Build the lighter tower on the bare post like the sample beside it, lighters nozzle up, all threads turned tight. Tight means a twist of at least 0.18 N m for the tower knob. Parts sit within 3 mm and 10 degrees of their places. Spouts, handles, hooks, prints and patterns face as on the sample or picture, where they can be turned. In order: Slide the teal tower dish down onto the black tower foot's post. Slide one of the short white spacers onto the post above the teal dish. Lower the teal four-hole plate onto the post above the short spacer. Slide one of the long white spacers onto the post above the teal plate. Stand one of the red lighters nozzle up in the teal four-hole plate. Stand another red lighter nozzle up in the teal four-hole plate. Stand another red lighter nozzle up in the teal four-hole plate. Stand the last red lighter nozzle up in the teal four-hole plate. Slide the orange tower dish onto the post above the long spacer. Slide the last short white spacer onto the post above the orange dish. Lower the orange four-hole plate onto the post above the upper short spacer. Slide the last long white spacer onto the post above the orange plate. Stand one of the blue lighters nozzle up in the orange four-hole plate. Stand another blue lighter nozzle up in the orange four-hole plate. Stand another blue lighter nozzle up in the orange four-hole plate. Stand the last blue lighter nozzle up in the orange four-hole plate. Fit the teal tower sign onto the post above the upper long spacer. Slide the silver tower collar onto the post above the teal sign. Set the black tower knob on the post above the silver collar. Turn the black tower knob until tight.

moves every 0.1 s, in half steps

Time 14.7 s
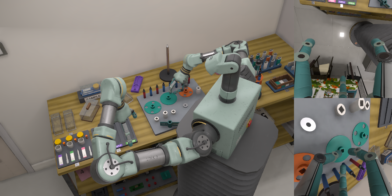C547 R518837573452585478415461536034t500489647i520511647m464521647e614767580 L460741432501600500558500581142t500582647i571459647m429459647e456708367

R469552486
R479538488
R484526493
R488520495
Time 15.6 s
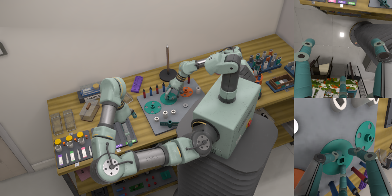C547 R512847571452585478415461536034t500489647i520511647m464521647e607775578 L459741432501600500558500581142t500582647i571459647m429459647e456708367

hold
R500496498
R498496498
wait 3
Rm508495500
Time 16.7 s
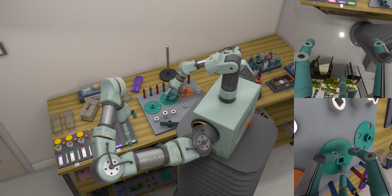C547 R511847571452585478415461536030t500488647i520511647m471517647e607775578 L459742432501600500558500581142t500582647i571459647m429459647e456708367

Rm506496498
Rm507495498
hold
Rt500502499m507495497
hold
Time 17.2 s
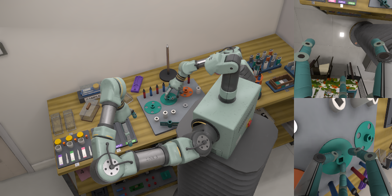C547 R511847571452585478415461536029t500487647i520511647m472516647e607775578 L459742432501600500558500581142t500582647i571459647m429459647e456708367

hold
R502476498
R502450498
R500416498500504500500
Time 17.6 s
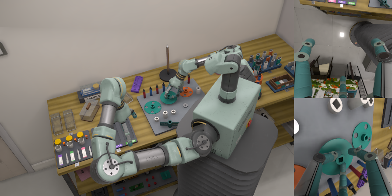C547 R511842571452585479415461536029t500487647i520511647m473516646e607773579 L459742432501600500558500581142t500582647i571459647m429459647e456708367

R500394498500512498500
R498378498500520496500
R498370496500526494500
R498368496500530494500
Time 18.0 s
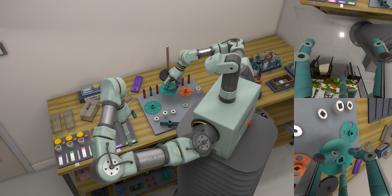C547 R511820571451586485420463547029t500487647i520511647m473516646e609763582 L460741432501600500558500581142t500582647i571459647m429459647e456708367

R498368496500530494500
R498368498500530496500
R498368502500532496500
R499370514500534496500
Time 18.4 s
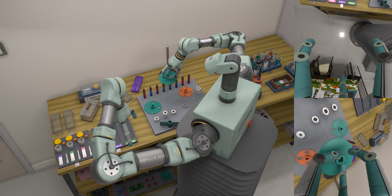C547 R510797572452588495430465562029t500487647i520511647m473516646e609753584 L459742432501600500558500581142t500582647i571459647m429459647e456708367

R500376530500538498500
R500394556500540498500
R502416582502540500500
R504446607502538500500
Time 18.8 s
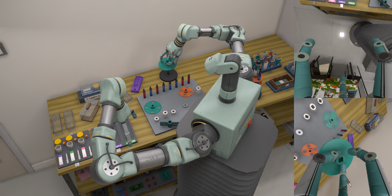C547 R510779583453588507446465577029t500487647i520511647m473516646e606744585 L459742432501600500558500581142t500582647i571459647m429459647e456708367

R505468619502536502500
R507486625502534504500
R505494627504532504500
R507498627504530504500
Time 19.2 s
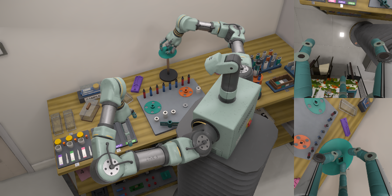C547 R511776607454587518464464586029t500487647i520511647m473516646e606743585 L459741432501600500558500581142t500582647i571459647m429459647e456708367

R505498625504530504500
R505498619504530506500
R504502607504528506500
R504514577502520504500
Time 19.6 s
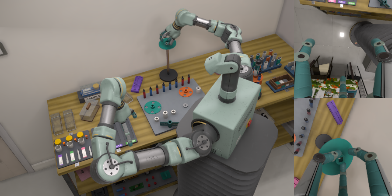C547 R511777628456585527482462591029t500487647i520511647m473516646e601743586 L459742432501600500558500581142t500582647i571459647m429459647e456708367

R503524544502510504500
R503520516502504502500
hold
hold
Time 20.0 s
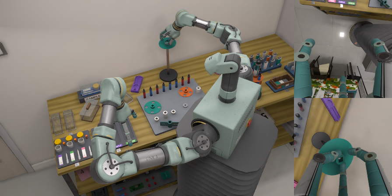C547 R511780632455585529485461591029t500487647i520511647m473516646e600745586 L460741432501600500558500581142t500582647i571459647m429459647e456708366

hold
hold
hold
R500498496
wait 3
R502504500494500504500
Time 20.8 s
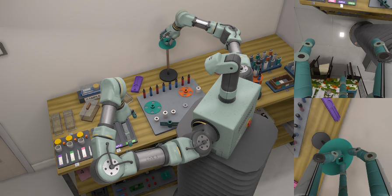C547 R511780632455585529485461591029t500487647i520511647m473516646e600745586 L459741432501600500558500581142t500582647i571459647m429459647e456708366

R500510502486500505500
R502518502486500505500
R500518500
R502520498
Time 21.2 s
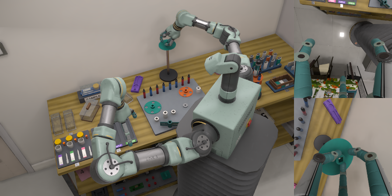C547 R511784633453586522485468594029t500487647i520511647m473516646e599747586 L459741432501600500558500581142t500582647i571459647m429459647e456708366

R502520498
R502520496
R500518498
R500510498
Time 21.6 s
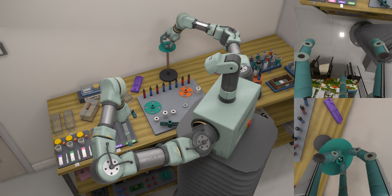C547 R511788633453585522486468593029t500487647i520511647m473516646e600748585 L460741432501600500558500581142t500582647i571459647m429459647e456708366

hold
hold
hold
R502522496504500500500
R502550496508500501500
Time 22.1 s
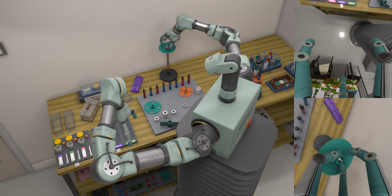C547 R511789633453585523486467593029t500487647i520511647m473516646e600749585 L459741432501600500558500581142t500582647i571459647m429459647e456708366

R502584494508500501500
R502600496508500503500
R502612496
R500612498
